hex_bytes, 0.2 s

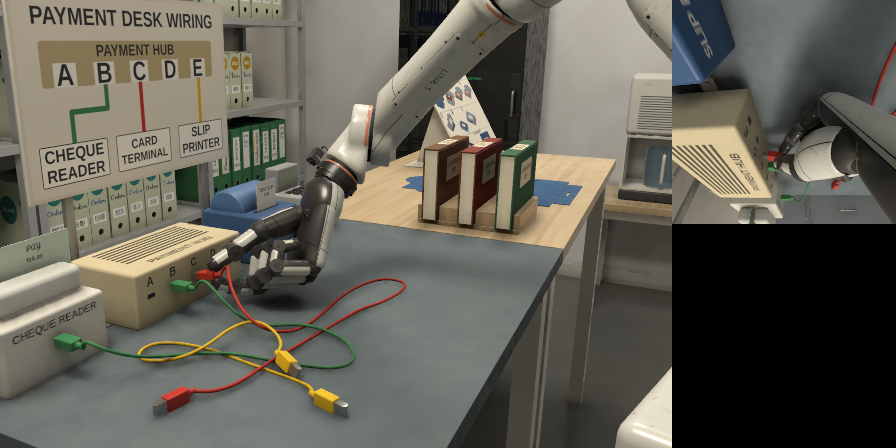R -162 302 872, -91 13 -39, 20 97 -14, 0, tips 21 66 176, 21 92 178, 9 64 89, -14 61 79, -31 60 72. Base. Camera 1223, 0 27 96, 100 0 0

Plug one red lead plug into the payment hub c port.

82981782780B7FA81AFEE800800800800800800800800800800800800800800800800800800
